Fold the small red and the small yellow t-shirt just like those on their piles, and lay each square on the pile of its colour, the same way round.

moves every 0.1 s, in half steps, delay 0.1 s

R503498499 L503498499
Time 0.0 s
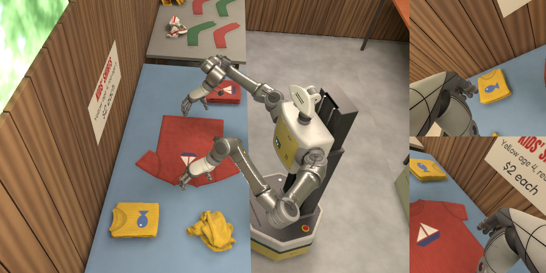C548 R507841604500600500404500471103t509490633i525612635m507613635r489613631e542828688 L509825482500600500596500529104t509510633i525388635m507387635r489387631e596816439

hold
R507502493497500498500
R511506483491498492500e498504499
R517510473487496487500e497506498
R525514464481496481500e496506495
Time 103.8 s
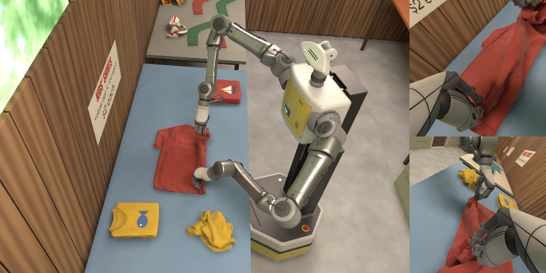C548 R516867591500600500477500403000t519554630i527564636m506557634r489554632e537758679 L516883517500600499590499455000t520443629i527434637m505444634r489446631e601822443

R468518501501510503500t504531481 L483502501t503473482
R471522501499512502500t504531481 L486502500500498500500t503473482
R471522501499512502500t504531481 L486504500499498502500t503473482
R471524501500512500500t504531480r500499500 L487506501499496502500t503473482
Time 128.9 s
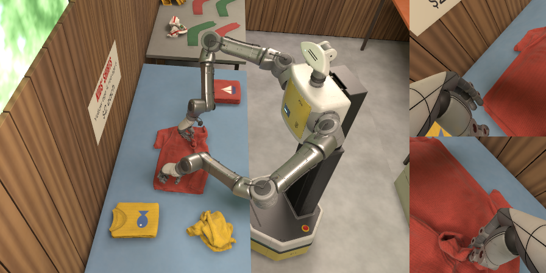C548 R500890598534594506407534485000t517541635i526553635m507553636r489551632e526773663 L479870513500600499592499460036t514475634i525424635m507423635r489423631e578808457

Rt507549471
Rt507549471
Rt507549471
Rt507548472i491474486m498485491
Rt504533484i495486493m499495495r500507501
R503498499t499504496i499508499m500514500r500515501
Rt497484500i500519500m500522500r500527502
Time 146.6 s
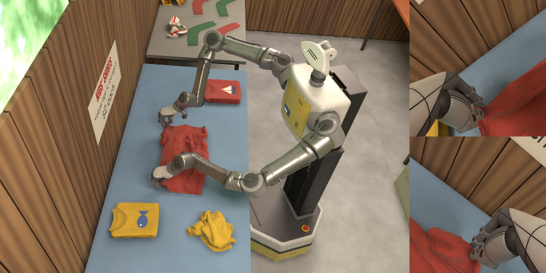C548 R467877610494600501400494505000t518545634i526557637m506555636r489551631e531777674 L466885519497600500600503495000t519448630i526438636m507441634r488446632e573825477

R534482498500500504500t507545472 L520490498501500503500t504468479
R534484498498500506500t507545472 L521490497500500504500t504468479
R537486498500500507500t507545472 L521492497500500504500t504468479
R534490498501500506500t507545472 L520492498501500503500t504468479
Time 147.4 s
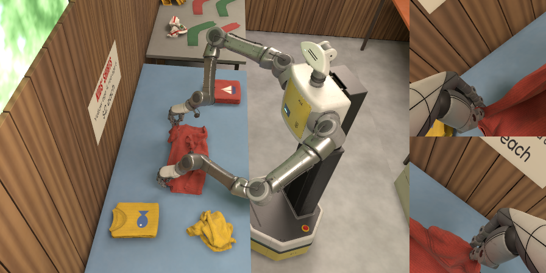C548 R479873610486599501401485505000t518545634i526557637m506555636r489551631e534776679 L473883518492600500600508495000t519448630i526438636m507441634r488446632e578828470

Rt507545472 Lt504468479
R503498499t507545472 L503498499t504468479
Rt507545472 Lt504468479
Rt507545472 Lt504468479
Rt507545472 Lt504468479
Rt507545472 Lt504468479
Rt507545472 Lt504468479
Rt507545472 Lt504468479
R508498498t507545472 L506498499501500503500t504468479
R514498500501500503500t507545472 L511498498t504468479
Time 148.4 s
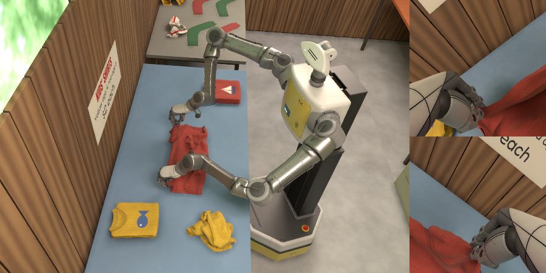C548 R479873610486599501401486505000t518545634i526557637m506555636r489551631e534777679 L473883518492600500600508495000t519448630i526438636m507441634r488446632e579828470

R522498500t507545472 L517500496501500503500t504468479
R527500498500500504500t507545472 L517500496501500506500t504468479
R532504499500500504500t507545472 L518500497501500506500t504468479
R535508501501500506500t507545472 L521502497500500507500t504468479e516508486
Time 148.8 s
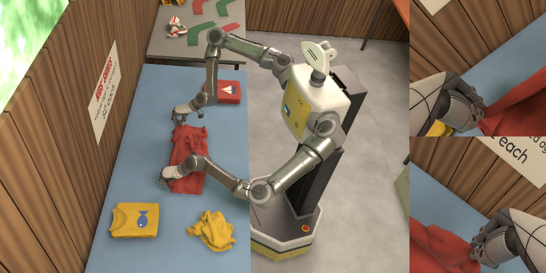C548 R483873610483599501402483505000t518545634i526557637m506555636r489551631e534778680 L475883518490599501599510495000t519448630i526438636m507441634r488446632e581830468

R533510500500500507500t507545472 L522504495500500507500t504467479e516510486
R534512498500500507500t507545472 L522506495501500506500t504467479
R533512497500500507500t507545472 L523508498501500506500t504467479
R532514499500500507500t507545472 L521508497500500507500t504468479
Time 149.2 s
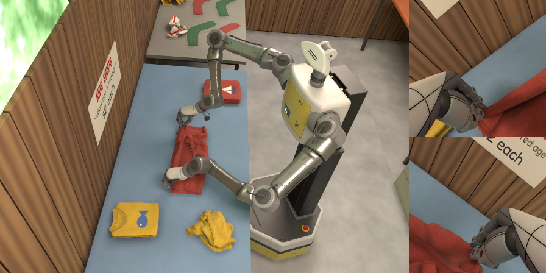C548 R491876610478597501403478505000t518545634i526557637m506555636r489551631e535784681 L480884517484599501599516495000t519448630i526438636m507441634r488446632e587834464

R530518498500500507500t507545472e495524490 L521510497500500507500t504467479
R528522497501500506500t507545472e493524486 L518510497500500507500t504467479
R524524496501500506500t507545472e495528490 L515512498500502507500t504467479
R521526497501500506500t507545472e496532491 L513512499500500507500t504467479
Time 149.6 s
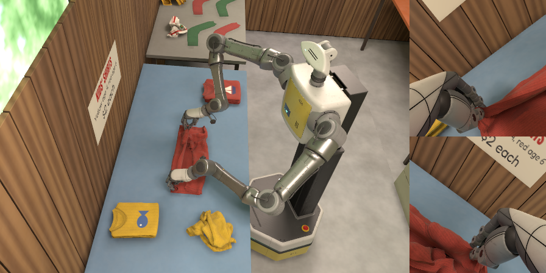C548 R496880610473596501404473505000t518545634i526557637m506555636r489551631e535787680 L483887517480598501598520495000t519448631i526438636m507441634r488446632e591837463

R517522499501500506500t507545472e496526491 L513510499501500506500t504467479
R514518500500500504500t507545472e498524489 L512508500t504467479m498513494
R513514499501500503500t507545472 L508508498501500503500t504467479
R508508498501500503500t507545472 L506504499t504467479
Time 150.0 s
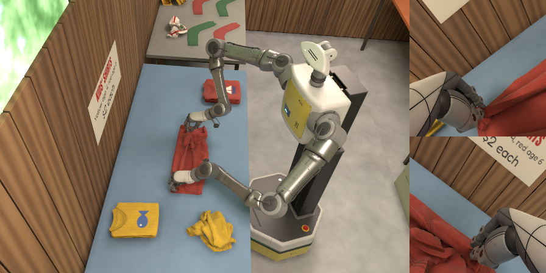C548 R499886610469595501405469505000t518545634i526557637m506555636r489551631e534794678 L485889517476597502597524495000t519448631i526438636m506441635r488446632e595841463

Rt507545472 Lt504467479
R502500501t507545472 Lt504467478
Rt507545472 Lt504467478
Rt507545472 Lt504467478
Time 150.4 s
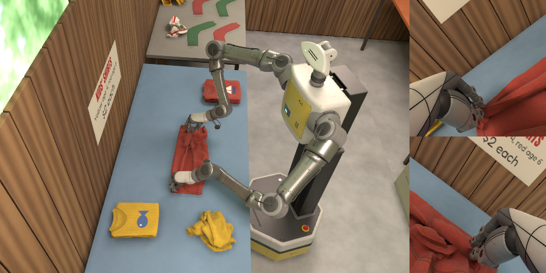C548 R500887610469595502405469505000t518545634i526557637m506555636r489551631e534795678 L486890517475597502597525495000t519448631i526438636m505442635r488446632e595841463

Rt507545472 Lt504467478
Rt507545472 Lt504467478
Rt507545472 L501498498t504467478
Rt507545472 Lt504467478
Rt507545472 Lt504467478
Rt507545472 Lt504467478
Rt507545472 Lt504467478
Rt507545472 Lt504467478
Rt507545472 Lt504467478
Rt507545472 Lt504467478
Rt507545472 Lt504467478
R501498498t507545472 L501498498t504467478
R497500498499500497500t507545472 L496498500t504467478
R493502500500500493500t507545472 L493498500499500497500t504467478
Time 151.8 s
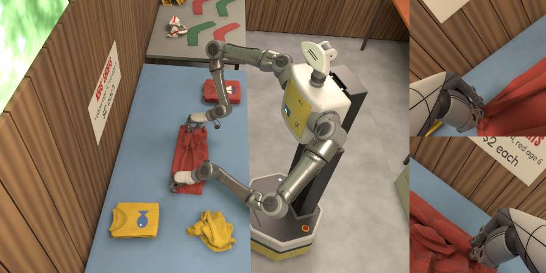C548 R499887610469595501405469505000t518545634i526557637m506555636r489551631e534795678 L485890517475597502597525495000t519448631i526438636m505442635r488446632e594841463

R492504502500500493500t507545472 L493500500499500494500t504467478
R493504500500500493500t507545472 L493500500500500493500t504467478
R491502499500500493500t507545472 L494498498500500493500t504467478
R491502499499500494500t507545472 L494498498t504467478
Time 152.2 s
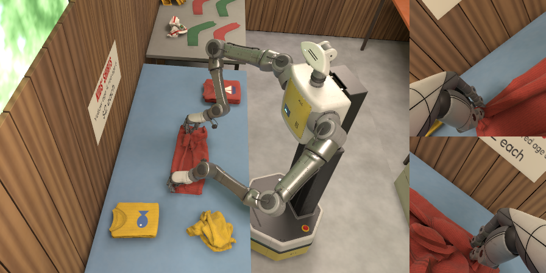C548 R497888610475597501403475505000t518545634i526557637m506555636r489551631e534793678 L483890517480598501598520495000t519448631i526438636m505442635r488446632e591839464

R491502499499500494500t507545472 L493498500500500496500t504467478
R493502500500500496500t507545472 L494498501500500496500t504467478
Rt507545472 L498498499499500497500t504467479
Rt507545472 Lt504467479
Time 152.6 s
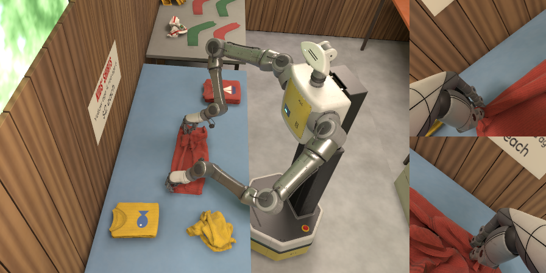C548 R495889610478598501403478505000t518545634i526557637m506555636r489551631e534792678 L482890517483599501598517494000t519448631i526438636m505442635r488446632e589837465

R503496499500500500500t507545472 Lt504467479
Rt507545472 Lt504467478
Rt506543474i492472485m499485491r500501500 Lt504469480i494527487m500511494
Rt503527486i496485493m500495495r500507501 Lt501484491i496516493m501503497r500494500
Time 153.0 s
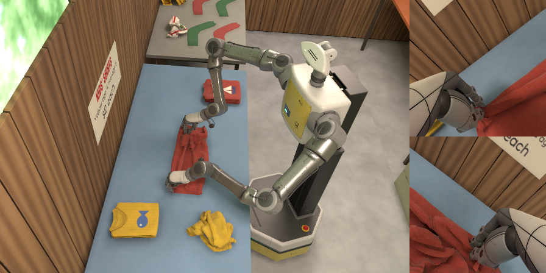C548 R495889610478598501402478505000t518545634i526557637m506555636r489551631e534792678 L482890517483599501598517494000t519448631i526438636m505442635r488446632e589837465

Rt499500497i498504498m500510499r500515501 Lt497509501i498499498m501491500r500484501
Rt497483500i500515499m499515499r500519501 Lt496524504i499489500m501485501r500481500
Rt497479501i499517499m500517500r500513499 Lt495527504i499488499m500484501
Rt497480501i499515499r500510499 Lt496522503m500490501
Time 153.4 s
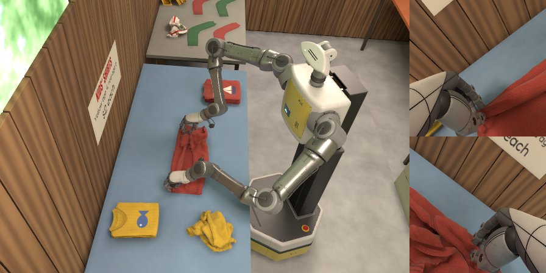C548 R495889610478598501402478505019t516534634i526569635m506570635r489569632e534792678 L482890517483599501598517494020t516466634i525430635m506429635r488428632e589837465

Rt499493501i499505500m500505501 Lt499508500i500496500m500497500
Rr500503500 Lt500501500
R503496499i500498501m500499500 L503494499t500498500i500501501m500501500
R506484499t500502500 L506484499i500501500
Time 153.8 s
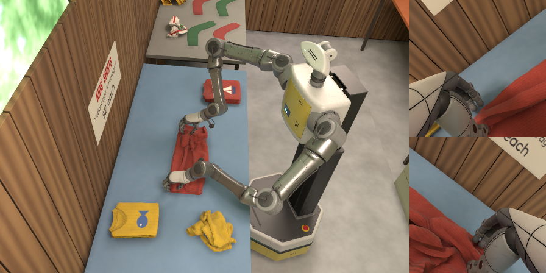C548 R495889610478598501402478505032t515526634i525575635m506575636r489574631e534792678 L482890517483599501598517494032t515474634i525425635m506426635r488426632e589837465

R508472498i500499500e497478501 L508474498
R509462501499496497500 L511468498499504497500t500499500
R508458503500492496500 L510466495500508496500
R503468507500492496500 L510472495500508496500
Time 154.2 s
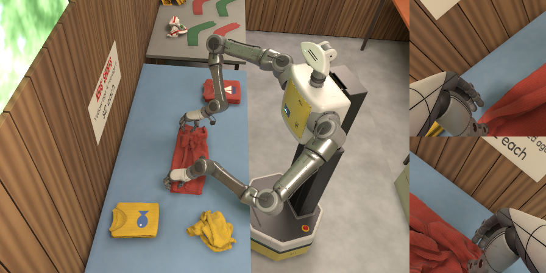C548 R497882610480598500402480502030t515528634i525574636m506574635r489574631e535786681 L483884517485599501598515492030t515473634i525426635m506426635r488426632e588833461

R497478508500492496500 L511476490499508497500
R492478512502490494500 L515474488500510496500e496464476
R491472518500486493500 L518466483500514493500
R488466523501482491500 L525456480500518493500
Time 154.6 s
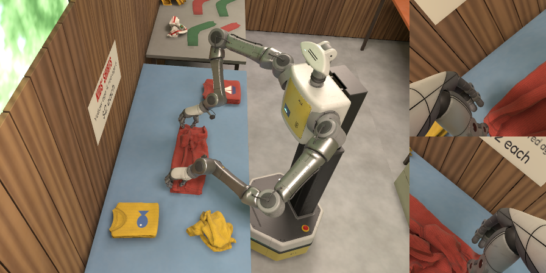C548 R495877613485599499401485494030t515528634i525574636m507574635r489574631e539779686 L486878514488599502598512484030t515472634i525426635m506426635r488426632e588826456

R486464529501478491500 L530454479498522492500
R483466530501476491500 L532454475498524492500
R483470530501476491500 L534458477498526492500
R483474530501474491500 L534462477500526493500
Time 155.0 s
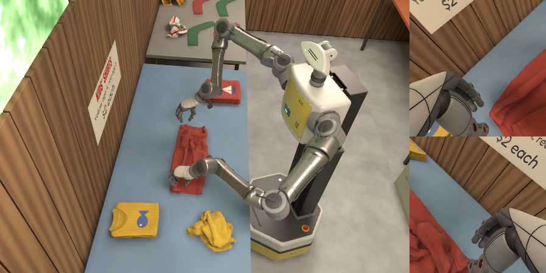C548 R492870620492600498403492477030t515528634i525574636m507574635r489574631e546770694 L493869509494600502594506466030t515472634i525426635m506426635r488426632e591814446

R486476529503474492500e520464513 L535464479499526494500
R486478529503474495500e516468508 L535468479497528493500
R486482526503474495500 L533472481497526493500
R488486526502478494500 L529476485499522494500
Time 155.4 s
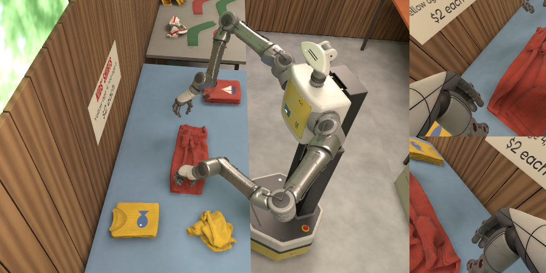C548 R489866625497600499409497460030t515528634i525574636m507574635r489574631e550764696 L499863506498600501587502450030t515472634i525426635m506426635r488426632e593805441

R490490520501482498500e509494508 L525484487499518497500
R493492515501486498500e506498506 L520488491499514497500
R497496508501492498500e498498499 L514492493499510497500
R501498503500496500500e494496494
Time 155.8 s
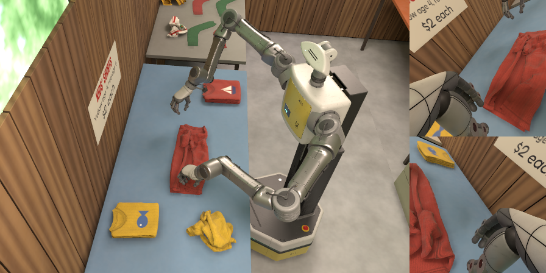C548 R487865629500600500415499448030t515528634i525574636m507574635r489574631e553761698 L504860503500600500580500439030t515472634i525426635m506426635r488426632e596798437

Re493502493 L503498499500502500500
hold
L503498499
R502496497
R500496486500496500500 L504500500500502500500
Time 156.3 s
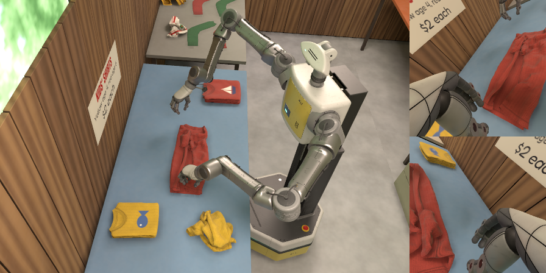C548 R487865630499600500415499447030t515528634i525574636m507574635r489574631e553761698 L504860503501600500579500438030t515472634i525426635m506426635r488426632e596797437

R498498470500492500500 L504504500500504500500r501499500
R495500456502486501500 L504506500500508500500
R495498445502482501500t500499500i500501500m500501500r500501500 L507506504500510500500t500501500i500499500m500499500r500499500
R495498430500480500500 L508508505500512500500
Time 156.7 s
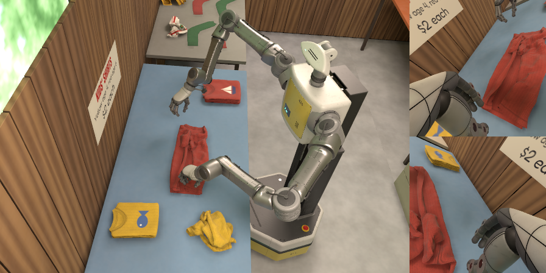C548 R485865622499600500420500440030t515528634i525574636m507574635r489574631e547761693 L505861504501600500576499435030t515472634i525426635m506426635r489425632e595797437

R493498422500478500500 L508510505502512501500
R492498419500476500500 L508510505502512501500
R495498419500476500500 L510510506500514500500r500499500
R495498419500476500500 L510510506500514500500
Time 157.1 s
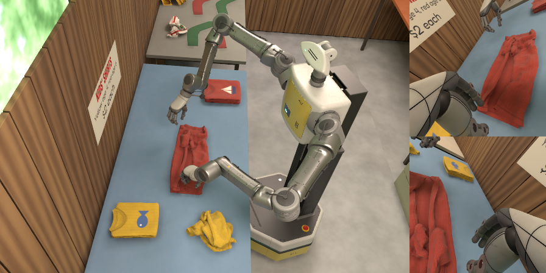C548 R483865605500600500431500427031t515527634i525575636m507575635r489575631e537760681 L506863505500600500569500428032t515473634i525425635m506425635r488425632e595798438

R497500420499478502500t500499500i500501500r500501500 L508510505500514500500t500501500i500499500m500499500
R497500420499478502500 L508512505500514500500
R496502421500478500500 L507512507500514500500e487500509
R496500421500478500500 L507512507500514500500e487498509
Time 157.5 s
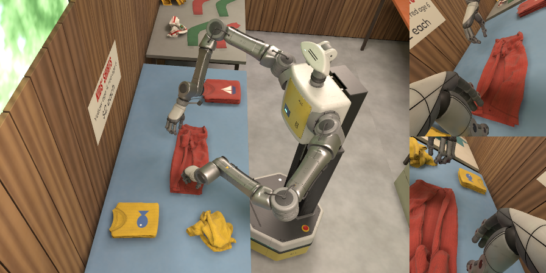C548 R482866588500600500445500416033t515526634i525575636m507575635r489576631e529760666 L508866506500600500561500421033t515474634i525425635m506424635r488424632e594798439

R497500420499480502500m500501500 L508512505500514500500
R497500420499480502500 L510514506500514500500
R498502421500480500500 L509514508500514500500
R498502421500480500500 L509514508500514500500
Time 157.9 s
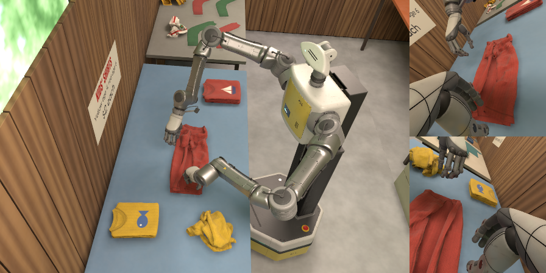C548 R481866570500600500459500409033t515526634i525576636m507576635r489576631e523760649 L509870508500600500552500414033t515474634i525425635m506424635r488424632e592799440

R498504421499482502500 L507514507500514500500
R500504422499482502500 L507512507500514500500
R502506423500482500500 L508510510500514500500
R503508421500484500500 L508510510500514500500
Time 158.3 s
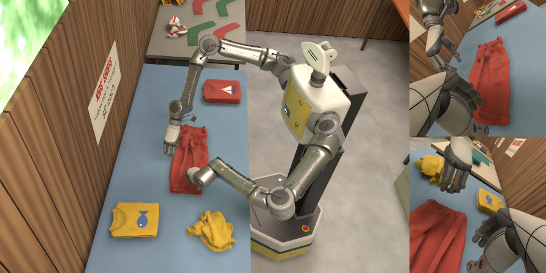C548 R480868554500600500471500404033t515526634i525576636m507576635r489576631e521760636 L510873509500600500543500410033t515474634i525425635m506424635r488424632e591801441

R506510421499484502500 L507508507500514500500
R506514423499484502500e499534423 L507508507500514500500
R508518424499486502500e501542425 L506508509500514500500
R510520425500486500500 L505510510500512500500
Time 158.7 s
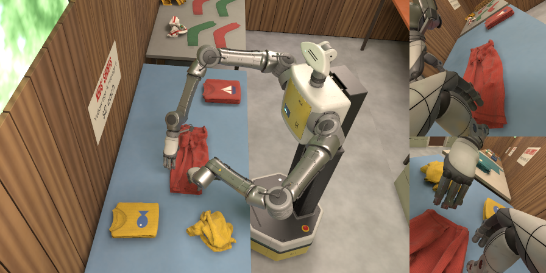C548 R481871534500600500485500401033t515526634i525576636m507576636r489576631e521766614 L511876511500600500532500405033t515474634i525425635m506424635r488424632e589803443

R509524427500486500500 L506512509500512500500
R508534432499486502500 L507518507500512500500
R509542442499488502500 L507526507500512500500
R507546467e507576467 L503536507
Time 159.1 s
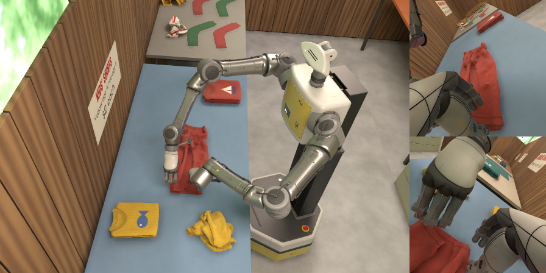C548 R482877520500600501495501400033t515526634i525576636m507576636r489576631e523773601 L512879512500600500524500403033t515474634i525425635m506424635r488424632e588805445

R505546489499498502500e503574495 L502538504498502499500
R501538503 L502534504
R501528503 L502526504
R503518502 L502518501
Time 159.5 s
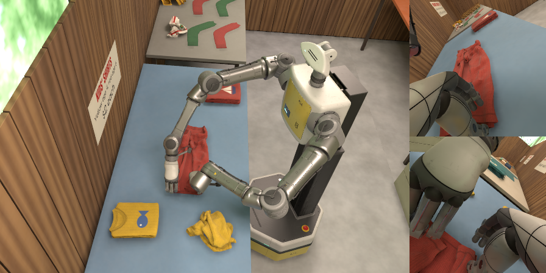C548 R482887515499600501498501400033t515526634i525576636m507576636r489576631e524787597 L513888513501600500521500402033t515474634i525425635m506424635r488424632e588811448

R503512502 L502512501
R501508503e503530502 L502508501
R502510504 L502508501
R501510506 L501510503
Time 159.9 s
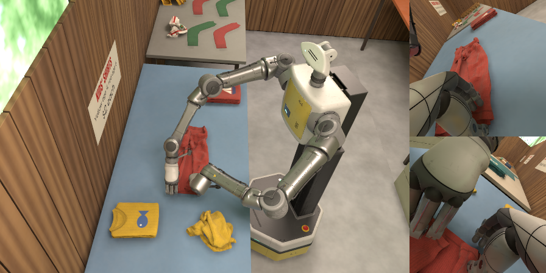C548 R482891515499600501498500400033t515526634i525576636m507576636r489576631e524791598 L513891513501600500521500402033t515474634i525425635m506424635r488424632e588812448

R503508502 L502508504
L503504502
hold
R502502504
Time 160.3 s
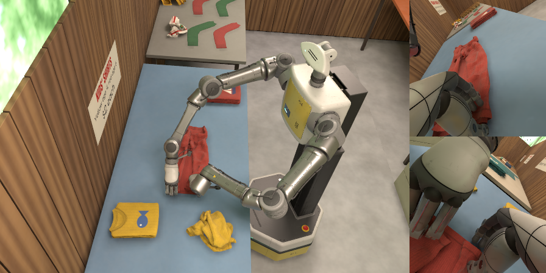C548 R483892515499600501498501400033t514526634i525576636m507576636r489576631e524792597 L513892513501600500521500402033t515474634i525425635m506424635r488424632e587813449

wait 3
L502500501
Rt500499500
L502502501
R503502502
hold
